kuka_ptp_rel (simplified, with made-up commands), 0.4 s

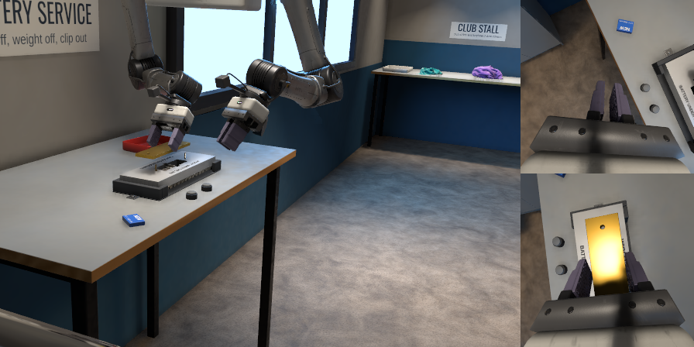R joints -18 1 -47 108 -45 -69 -125, 279 6 104, 64 -6 -77, -10 -99 0, 54. L joints -6 22 -7 113 33 -68 152, 439 244 166, 50 -33 -80, -64 -76 -9, 12. Torso joints 609. Base. Camera 1587 646 442, -93 -26 -27, -29 96 5

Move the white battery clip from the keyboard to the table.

R: PTP_REL {A1 4.11, A2 4.04, A3 5.47, A4 6.93, A5 9.86, A6 -3.51, A7 -7.29}
R: GRIP(43.8)
L: PTP_REL {A1 -0.76, A2 1.24, A3 -13.45, A4 5.13, A5 -4.10, A6 -7.98, A7 -5.36}
